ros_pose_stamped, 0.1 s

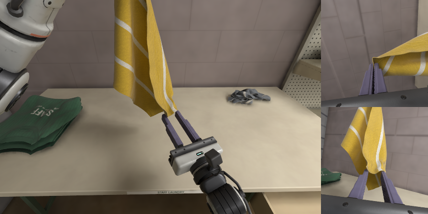R 550 -35 1043, 91 39 17, 39 -92 0, 36. L 642 69 1422, 97 16 -17, -17 0 -98, 2. Base. Head 0 34. Camera 159 0 1345, 83 0 -56, 0 -100 0
right_pose: {position: {x: 0.5498, y: -0.0349, z: 1.0428}, orientation: {x: -0.631, y: -0.129, z: -0.749, w: 0.153}}
right_gripper: {position: 0.0359}
left_pose: {position: {x: 0.6418, y: 0.0689, z: 1.4219}, orientation: {x: -0.577, y: 0.503, z: -0.410, w: 0.496}}
left_gripper: {position: 0.0021}
base: {forward: 0.0000, left: 0.0000, turn_left: 0.000}
head: {pan: 0.000, tilt: 0.592}

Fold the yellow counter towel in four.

right_pose: {position: {x: 0.5438, y: -0.0299, z: 1.0319}, orientation: {x: -0.631, y: -0.129, z: -0.749, w: 0.154}}
right_gripper: {position: 0.0439}
left_pose: {position: {x: 0.6413, y: 0.0687, z: 1.4221}, orientation: {x: -0.576, y: 0.504, z: -0.410, w: 0.496}}
left_gripper: {position: 0.0040}
base: {forward: 0.0001, left: 0.0000, turn_left: 0.000}
